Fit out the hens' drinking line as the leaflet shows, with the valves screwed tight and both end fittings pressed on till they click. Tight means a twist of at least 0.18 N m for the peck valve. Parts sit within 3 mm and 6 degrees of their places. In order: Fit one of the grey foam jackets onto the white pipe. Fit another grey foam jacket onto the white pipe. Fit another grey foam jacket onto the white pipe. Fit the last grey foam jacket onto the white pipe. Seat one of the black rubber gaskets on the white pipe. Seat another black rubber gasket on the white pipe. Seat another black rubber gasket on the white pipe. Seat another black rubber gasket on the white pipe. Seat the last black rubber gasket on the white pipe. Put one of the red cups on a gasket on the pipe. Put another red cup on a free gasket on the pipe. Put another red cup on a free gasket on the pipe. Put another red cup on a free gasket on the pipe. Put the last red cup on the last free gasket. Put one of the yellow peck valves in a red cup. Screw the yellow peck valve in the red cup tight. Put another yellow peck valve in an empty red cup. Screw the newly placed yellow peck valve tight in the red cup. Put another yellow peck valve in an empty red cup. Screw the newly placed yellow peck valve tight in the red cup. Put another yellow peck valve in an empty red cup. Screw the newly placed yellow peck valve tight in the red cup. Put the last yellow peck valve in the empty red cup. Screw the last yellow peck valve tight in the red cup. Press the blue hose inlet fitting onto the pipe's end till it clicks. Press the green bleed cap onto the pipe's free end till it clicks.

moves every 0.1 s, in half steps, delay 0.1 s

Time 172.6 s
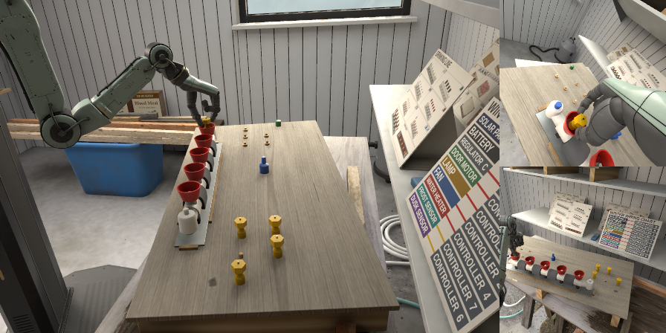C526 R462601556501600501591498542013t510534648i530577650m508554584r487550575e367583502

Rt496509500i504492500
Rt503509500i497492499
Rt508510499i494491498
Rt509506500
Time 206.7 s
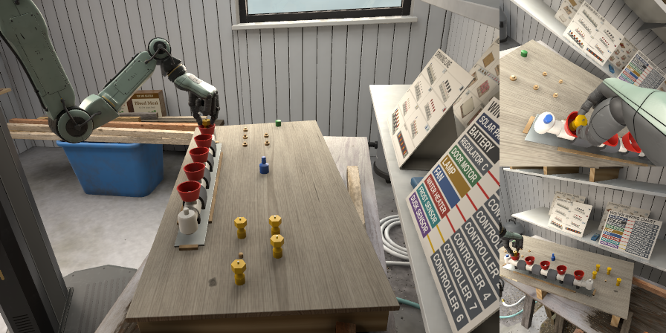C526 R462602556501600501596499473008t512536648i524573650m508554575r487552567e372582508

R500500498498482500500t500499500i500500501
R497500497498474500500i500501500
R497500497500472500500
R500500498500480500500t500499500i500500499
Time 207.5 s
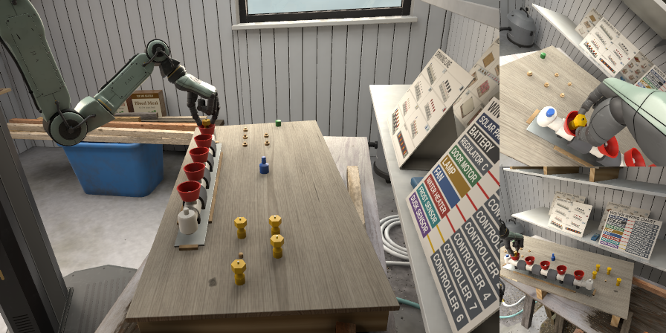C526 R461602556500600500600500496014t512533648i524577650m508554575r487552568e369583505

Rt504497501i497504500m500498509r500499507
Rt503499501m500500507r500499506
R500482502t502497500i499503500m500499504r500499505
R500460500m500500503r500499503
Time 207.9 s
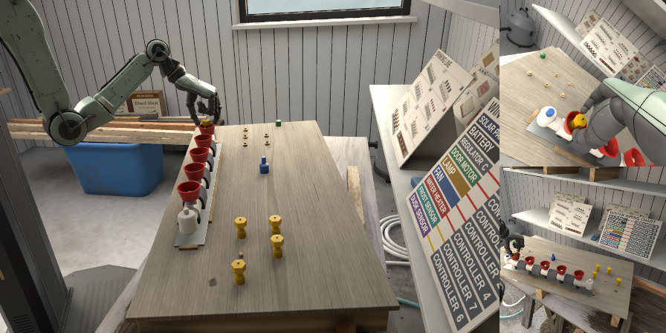C526 R461602556501600500600499496023t518527649i520585650m508552586r487549576e369583505

R510462473t501497500m500501502
R525476441500498502500i500501500
R535492420500496502500
R539502409500492500500
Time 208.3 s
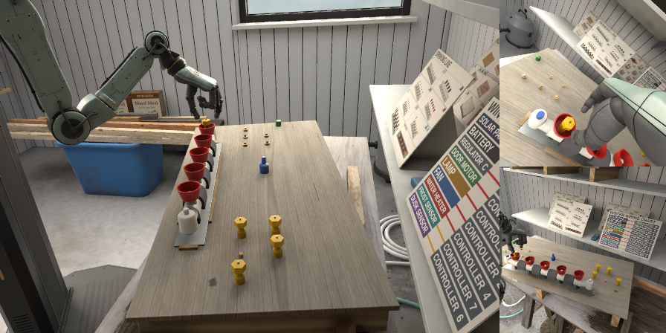C526 R464595550500600500600500496028t519524649i519589650m508552589r487548579e372582506

R540508405500490498500
R540510405500488498500
R540512405500486498500
R540512405498484498500
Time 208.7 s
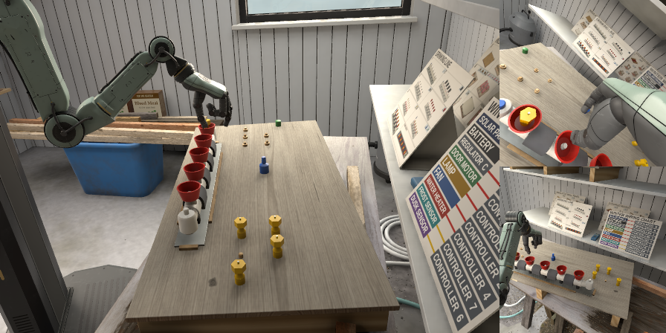C526 R473596529500600501600500504028t519523649i520589650m508553589r487548579e371582502

R540510405498484498500
R540510405500486500500
R540512405500486500500
R542514404498486498500
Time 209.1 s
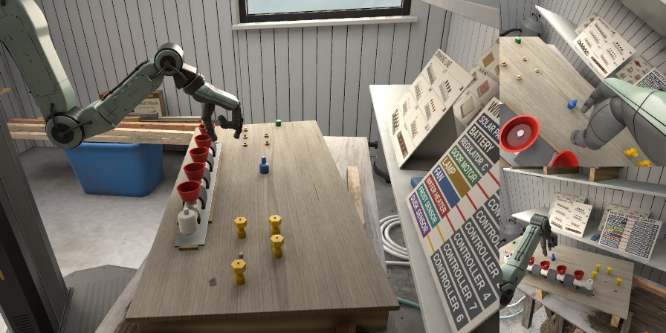C526 R481599508500600501599500517028t519523649i520589650m508553589r487548579e376582499

R542514404498486498500
R540512405500484498500
R540512405500484498500
R540514405498486500500
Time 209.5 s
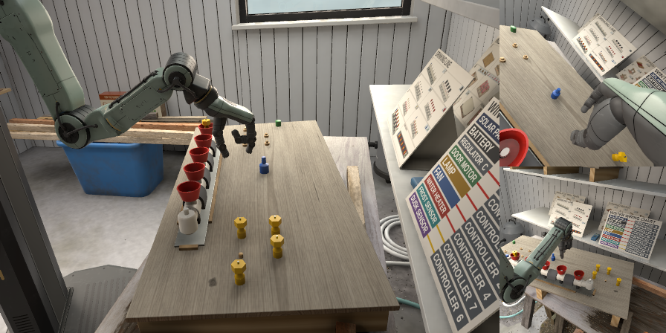C526 R490602486500600501596500529028t519523649i520589650m508553589r487548579e387580492

R540516405498486500500
R540516405500486498500
R540516405500486498500
R538516407498488498500
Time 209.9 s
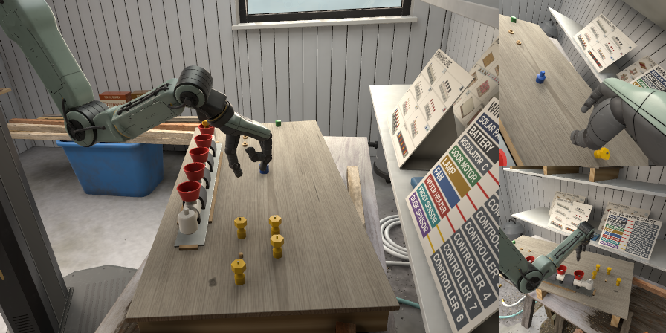C526 R499606465500600501592500540028t519523649i520589650m508553589r487548579e399574482

R538518407498490498500
R539522409498492500500
R532524423
R524526443500500498500
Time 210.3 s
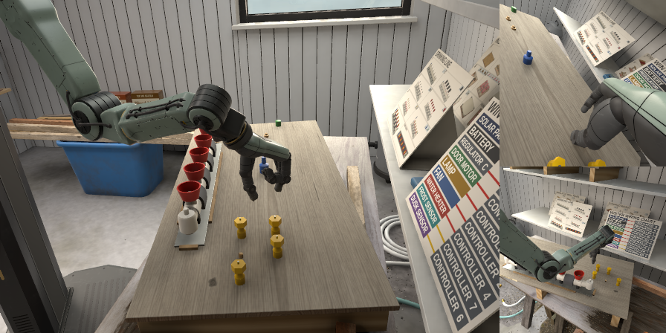C526 R508610444499600501588500548028t519523649i520589650m508553589r487548579e411565469

R513518468
R504506491
hold
hold
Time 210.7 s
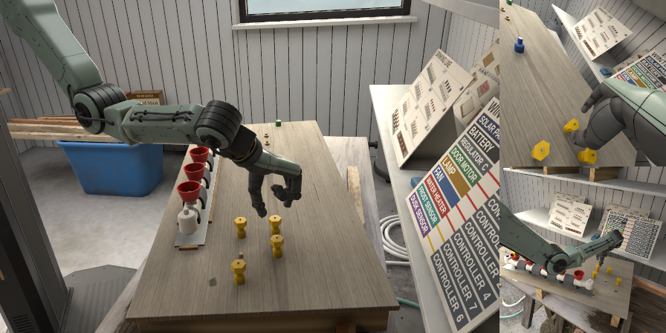C526 R511614435500600501588500548028t519523649i520589650m508553589r487548579e415560463

R500522502498498500500t500502500i500499500
R500544500498496500500t500505500i500495500
R498542500t500506500
R498528500t500505500i500495500
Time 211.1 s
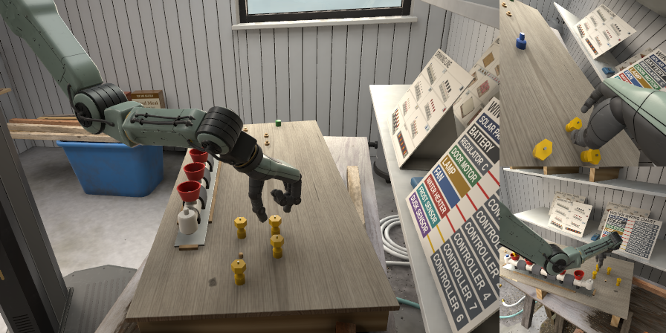C526 R511619436500600500587500550026t519525649i520587650m508553589r487548579e416560463

R498514502t500504500i501495500
R500504502t500504500i501495500
Rt500504500i501495500
R500500500t500505500i500495500
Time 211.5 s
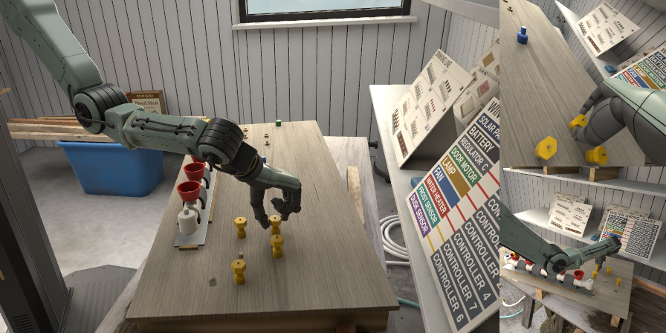C526 R511623436500600500587500550016t520531649i521581650m508553589r487548579e416560464

Rt500505500i500495500
Rt500505500i500495500
Rt500502499i500497499
Rt500507498i501492498m500500497r500500498
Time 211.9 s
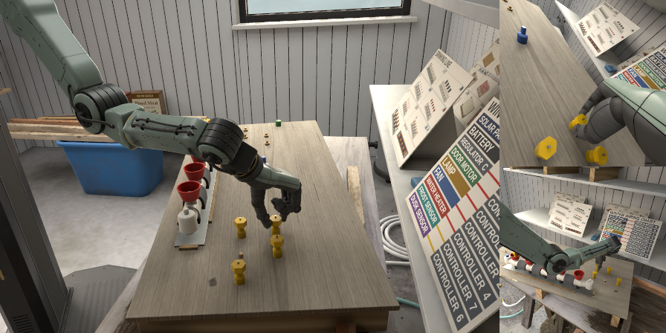C526 R511623436500600500587500550010t520535649i521576651m508553590r487548579e415560464

Rt501512496i502488496m500499496r500500496
Rt501513496m500500496
R500496500t501514496i502487496m500500496r500500496
R500484500m500500496r500500497
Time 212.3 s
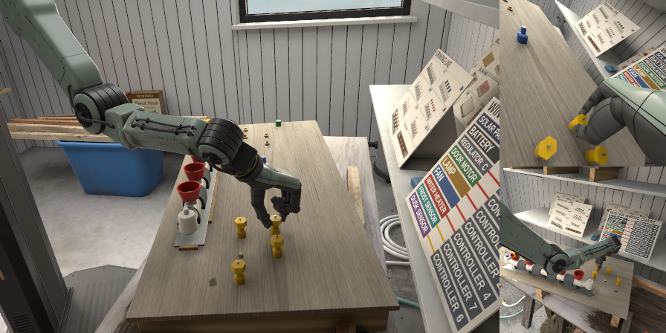C526 R511623436500600500587500550009t519536648i521575650m508552586r487548576e415560464

R498470502m500500496r500500497
R491452516500498500500m500500496r500501497
R482440537500496500500
R469442561500492500500t502513497m500500497r500501497
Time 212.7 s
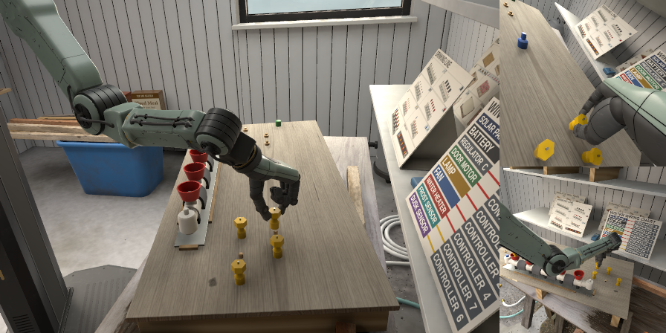C526 R510616437500600500587500550009t519536648i521575650m508553581r487549572e414561465

R457452582502488502500m500500497r500501497
R451464591502486502500
R450472594500482502500m500501498r500502499
R448476596500482502500
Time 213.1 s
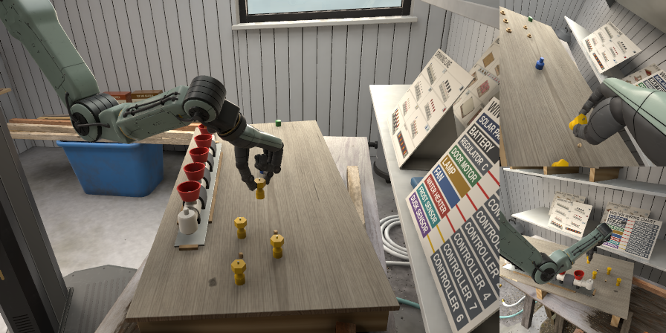C526 R502605453501600499582499557009t519536649i521575650m508553577r487550568e407569473

R450478596502482502500
R448480596502480502500
R449482598502480502500
R449482598503482503500
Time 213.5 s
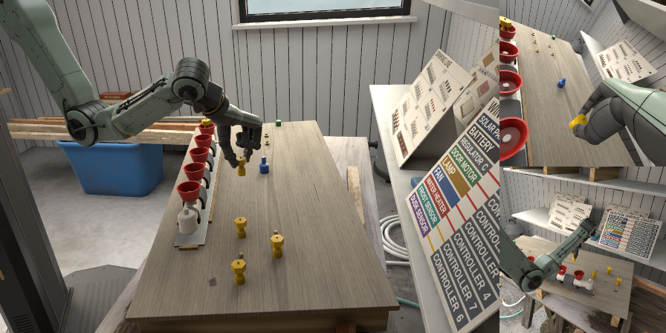C526 R491600474501600499574500568009t519536649i521575650m508554576r487552568e398575483

R448480596503482503500
R450478596502480502500
R451480598502482502500
R449482598500482502500
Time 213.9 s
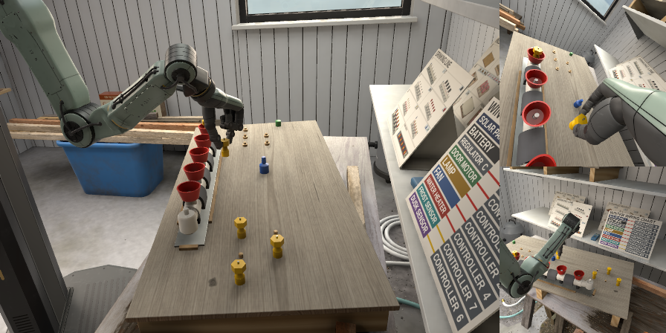C526 R479595496501600499564500577009t519536649i521575650m508554576r487552568e391578491

R446482597500482502500
R448484596502486502500
R450492594502490502500
R459504579502492502500
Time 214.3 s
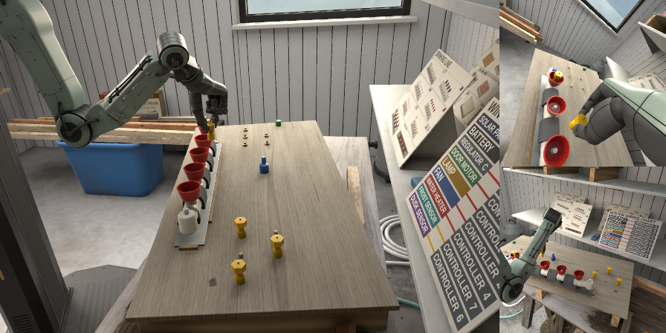C526 R468591517501600499554501584009t519536649i521575650m508554576r487552568e384580497

R470514558
R484512530
hold
hold
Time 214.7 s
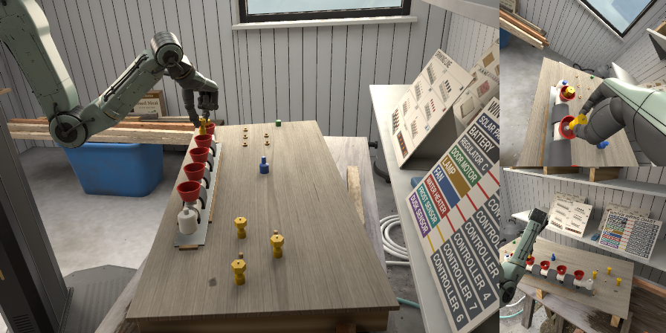C526 R461593530500600499551501586009t519536649i521575650m508554576r487552568e378582500

R500500500
R500504502
R498518502502500498500
R498532500503500497500
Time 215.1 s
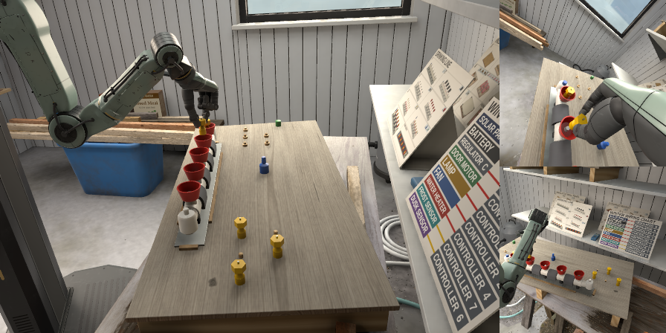C526 R461593530500600500551500586009t519536649i521575650m508554576r487552568e377582499

R498530498
R500522500
R500518500
R500514500500502498500
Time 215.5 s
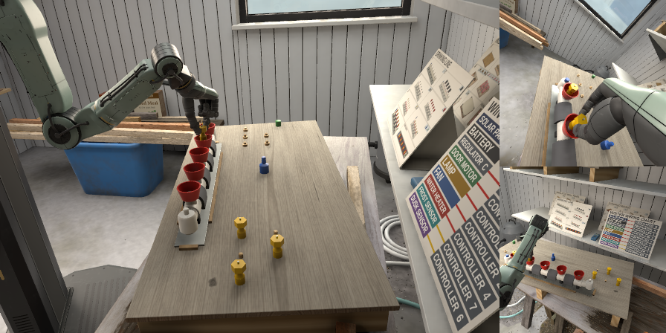C526 R461599530501600501551498586009t519536649i521575650m508554576r487552568e373582499

R500508500500508498500
R500502500500516500500
R500502502500526500500
R500502502500532500500
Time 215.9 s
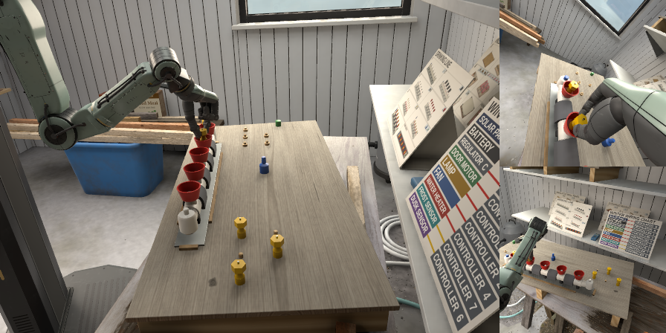C526 R461601530502600501556498582009t519536649i521575650m508554576r487552568e370583499

R500502500500536500500
R500502500500538500500
R500502500500540498500
R500502502500538498500
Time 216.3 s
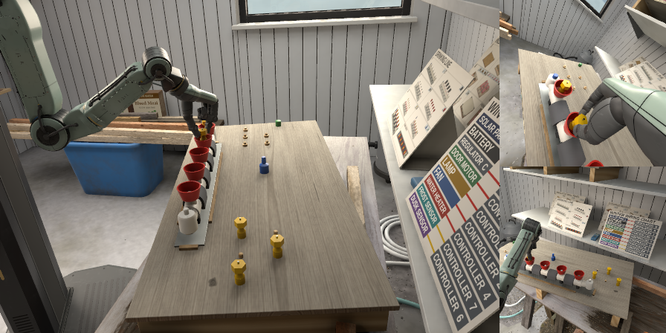C526 R461601530501600501576498565009t519536649i521574650m508554576r487552568e364583499

R500502500500538500500
R502502500500536500500
R502502500500530500500
R500502500500524500500
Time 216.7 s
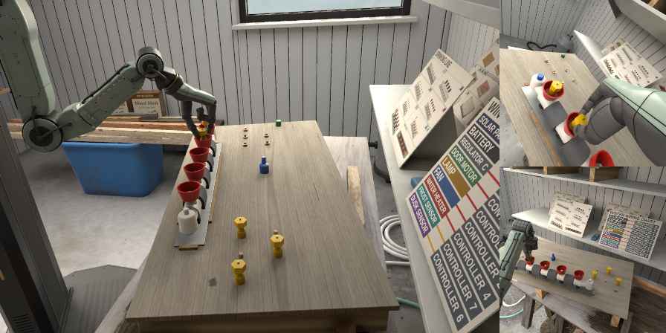C526 R461601530502600500592498540009t519536649i521574650m508554576r487552568e359583499

hold
R500502500500504498500
hold
R500502500500500500500t504514497i502489497
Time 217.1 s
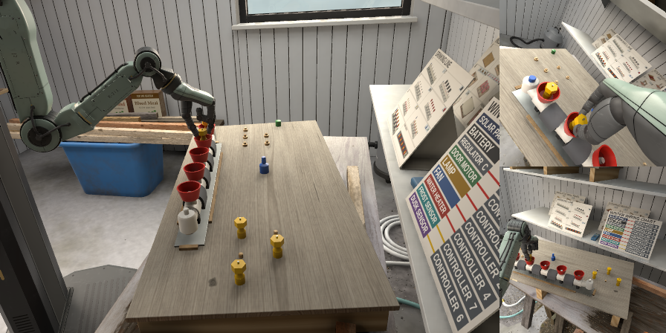C526 R461601530503600500596498529009t519536649i521574650m508554576r487552568e357583498

Rt501507498i501493498m500500501r500500501
Rt500499500i500501500m500500502r500499502
Rt499495500i500504500m500500503r500499503
Rt495497500i504503500m500500503
Rt489500500i510500500m500500503r500500502
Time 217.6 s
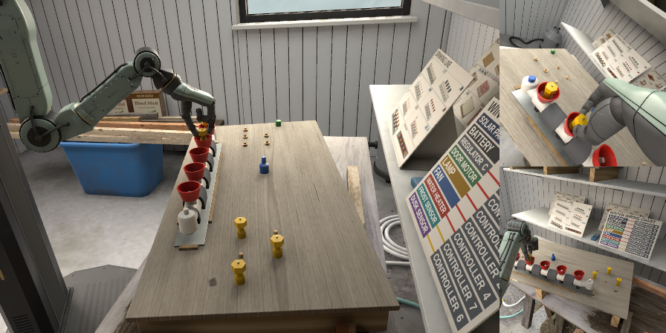C526 R461601530502600500596498529013t519534649i521577650m508554578r487551570e357583498

Rt485506500i514495500r500500502
Rt487509500i513492500m500500502r500500502
Rt495509500i506492500
Rt502509500i498491499m500500502r500500501
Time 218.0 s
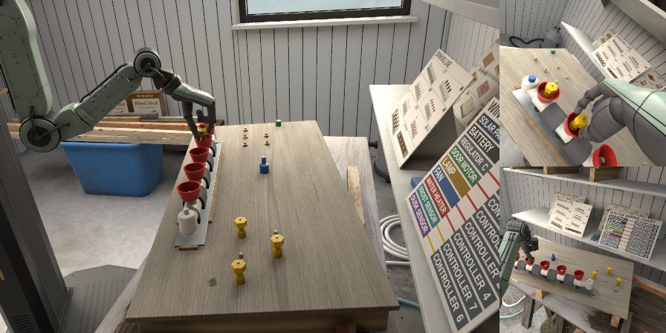C526 R461602530502600500596498529008t503537649i536573650m508554581r487551573e357583498

Rt507509499i494491497r500500501
Rt509507500i495493498
Ri496495498r500500501
Rt509505499i496495498m500500501
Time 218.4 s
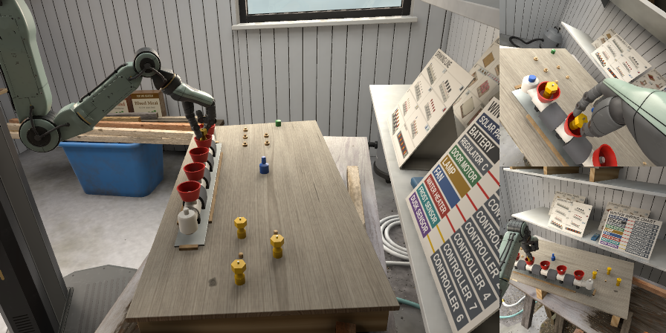C526 R461602530502600500596498529000t503542649i535567650m508554583r487551574e357583498

Rt510505499i495496498
Rt510505498i494496497
Rt511506498i494496497
Rt511507498i494495498
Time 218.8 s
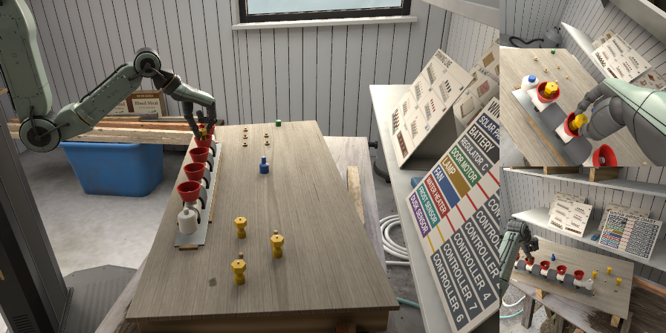C526 R461602530503600500596498529005t508539649i531571650m508554584r487551574e357583498

Rt511508498i494494498
Rt510509498i495493498
Rt505500500i497500500r500499501
Rt503498500i499502500
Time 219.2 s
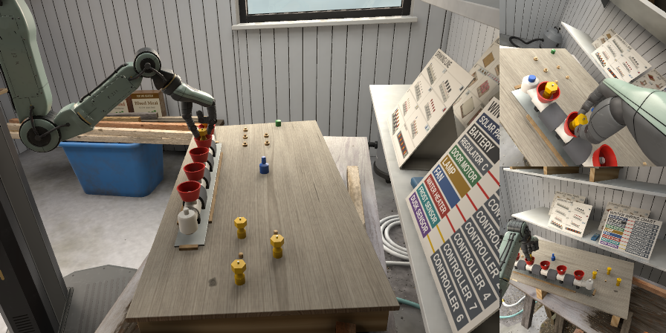C526 R461602530503600500596498529010t516535649i522574650m508554584r487551574e357583498

Rt501496499i500504499
Rt498497499i502503499
Rt492500500i508501500
Rt487505500i513496500
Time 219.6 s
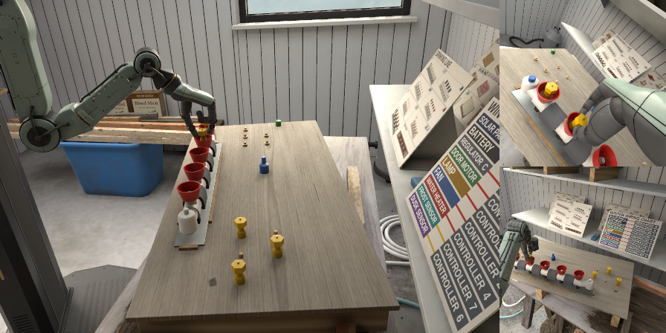C526 R461601530503600500596497529015t518532649i522578649m508554584r487550575e357583498

Rt486509500i514492500
Rt491509500i508492500
Rt499509499i501492499
Rt506509499i496491498
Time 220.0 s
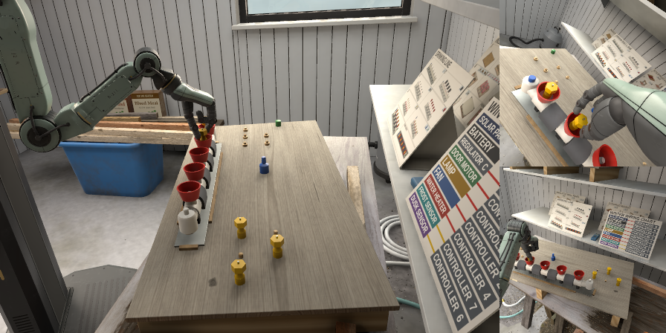C526 R461601530503600500596498529005t502539649i538571650m508554584r487550575e357583498

Rt508509499i494491498
Rt509506500i496495499
Rt509505500i496496498
Rt509505500i495496498
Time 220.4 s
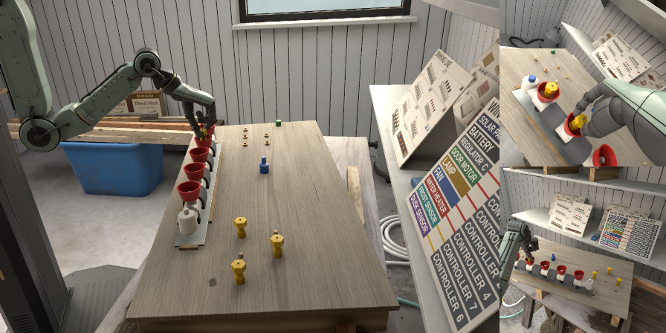C526 R461601530503600500596497529000t504542649i535567650m508554584r487550575e357583498

Rt510505499i494496498
Rt511505498i494496497
Rt512506498i494495497
Rt511507498i494494498
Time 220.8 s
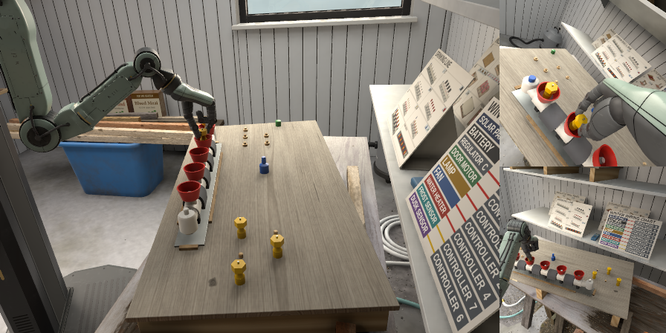C526 R461602530503600500596498529005t509538649i529571650m508554584r487550575e357583498

Rt510508498i495493498
Rt509509498
Rt504499499i498501499
Rt502497500i499504500
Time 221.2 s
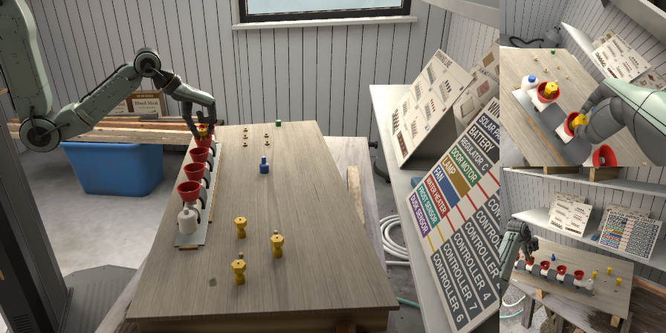C526 R461602530503600500596497529010t516535649i522574650m508554584r487550575e357583498

Rt501497500i501504500
Rt495499500i506502500
Rt488502500i511498500
Rt485507500i514493500
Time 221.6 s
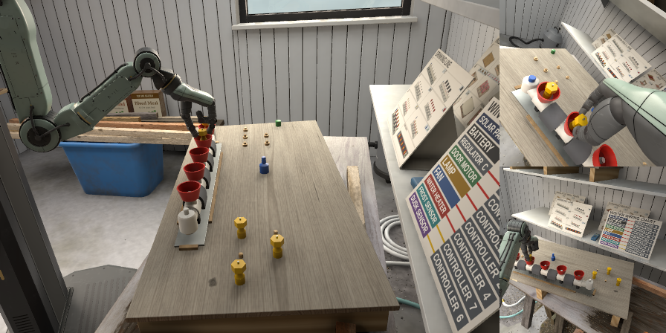C526 R461601530503600500596498529015t517532649i523578650m508554584r487550575e357583498

Rt488509500i511492500
Rt496509499i504492499
Rt504509499i497492498
Rt508509499i494491498
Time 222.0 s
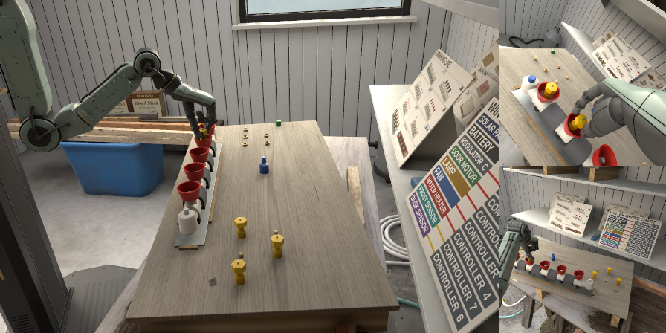C526 R461601530502600500596498529002t501540649i538570650m508554584r487550575e357583498

Rt509506500i495494499
Rt509505500i496495499
Rt509505500i496495498
Rt509505499i495496498
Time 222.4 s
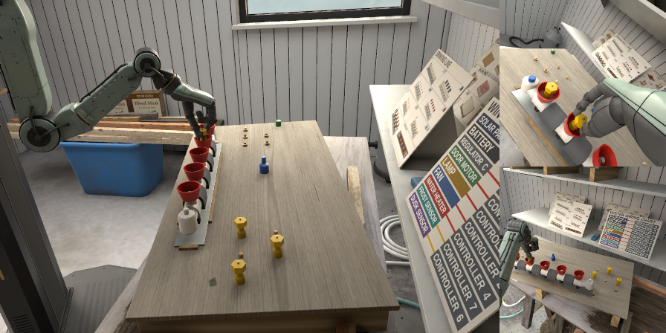C526 R461601530503600500596497529000t504541649i534568650m508554584r487550575e357583498

Rt511505498i495496497
Rt512506498i494496497
Rt512507498i494495497
Rt511508498i494494498
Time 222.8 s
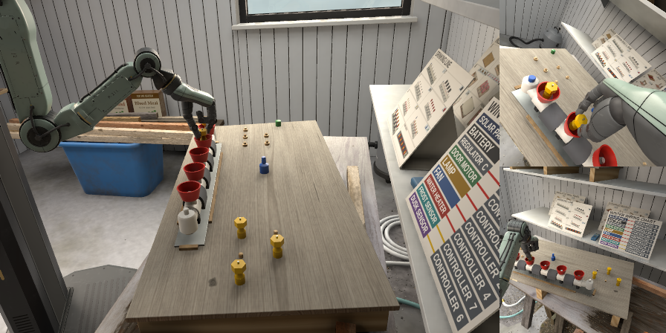C526 R461602530503600500596498529006t510537649i529572650m508554584r487550575e357583498

Rt510509498
Rt505500500i497500500
R500500502t503497500i499503500
Rt502496499i500504499
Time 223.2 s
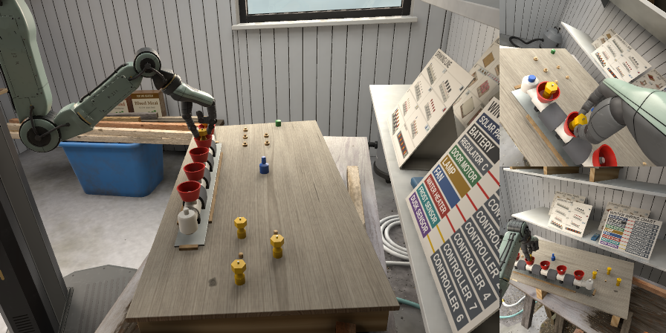C526 R461602530503600500596497529011t517535649i522575650m508554584r487550575e357583498

Rt498498499i503503499
Rt491501500i509500500
Rt485506500i513495500
Rt486509500i513492500
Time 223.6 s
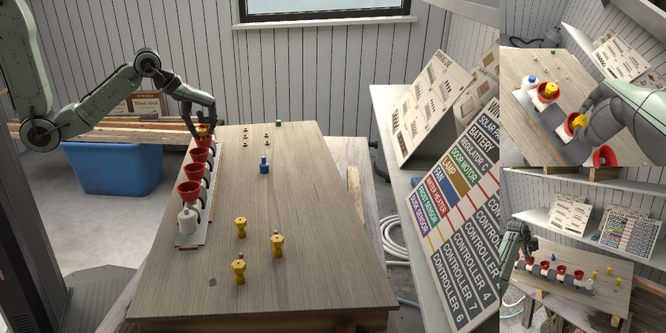C526 R461602530503600500596498529015t515532649i526578649m508554584r487550575e357583498

Rt493509500i507492500
Rt501509499i500492499
Rt507509499i495491498
Rt508510499i494491498
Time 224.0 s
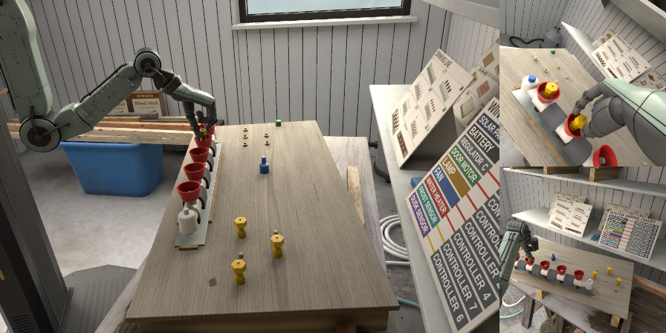C526 R461602530502600500596498529002t502541649i537569649m508554584r487550575e357583498

Rt509506500i496495499
Ri496496499
Rt510506499i496496498
Rt511506499i495497498
